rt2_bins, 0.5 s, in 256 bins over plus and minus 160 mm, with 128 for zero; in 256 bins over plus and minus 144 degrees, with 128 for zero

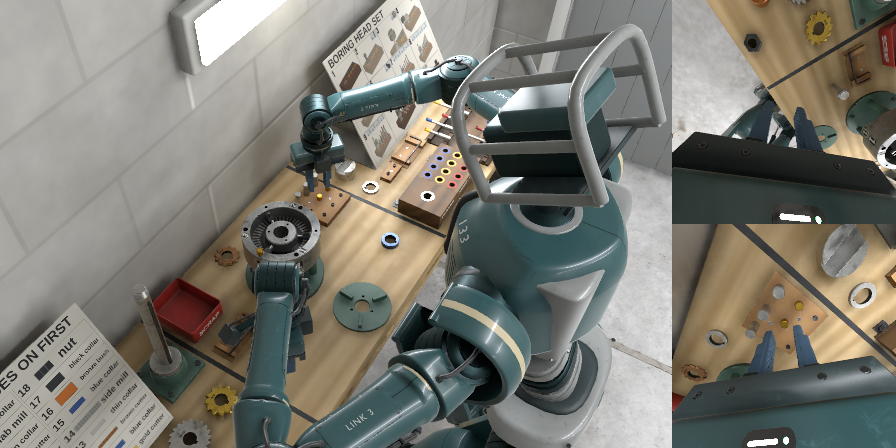R 551 -197 71, -1 0 -100, -64 -77 1, 27. L 313 270 202, 0 0 -100, 72 -69 1, 30. Base. Camera -70 725 1219, 35 -55 -76, -85 -53 0

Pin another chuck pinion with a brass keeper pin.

0 128 127 117 128 128 128 193 128 128 128 128 128 128 185 128 128 128
